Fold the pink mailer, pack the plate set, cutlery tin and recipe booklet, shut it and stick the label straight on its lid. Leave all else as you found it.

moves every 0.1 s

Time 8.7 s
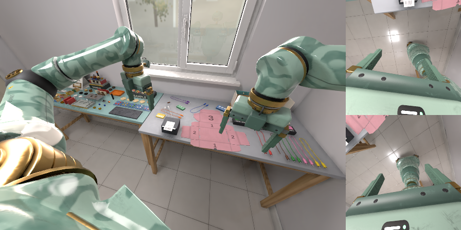C540 R554572306500600501582501443110e598510249 L466572352499600500582501443110e404537324 E535540

B515495510
B516494511
B518493513
B520492514
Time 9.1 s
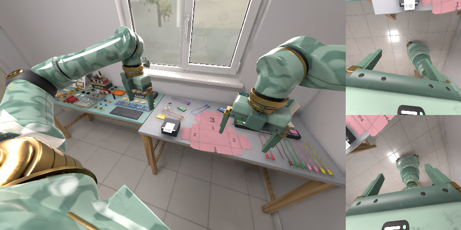C540 R554572306500600501582501443110e598510249 L467572352499600500582501443110e404537324 E535540

B522492515
B523492516
B525491518
B526490519
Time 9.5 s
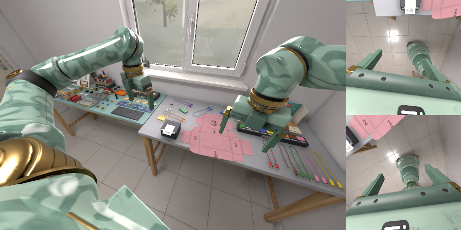C540 R554572306500600501582501443110e598510249 L467572352499600500582501443110e404537325 E535540

B527490520
B528490520
B530490521
B530489521
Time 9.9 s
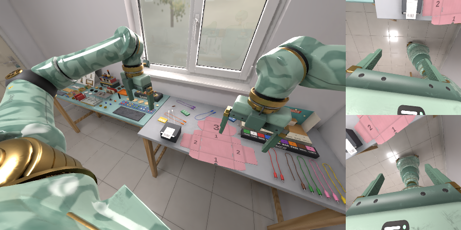C540 R554572306500600501582501443110e598510249 L466572352499600500582501443110e404537325 E535540

B531489521
B531489522
B531489522
B531488522
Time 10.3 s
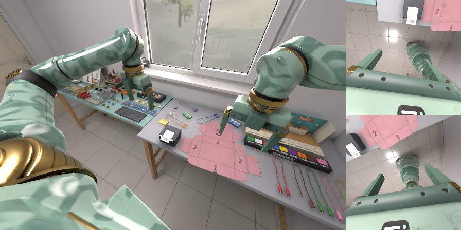C540 R554572306500600501582501443110e598510249 L466572352499600500582501443110e403537325 E535540

B532488522
B532489523
B531489522
B530489521
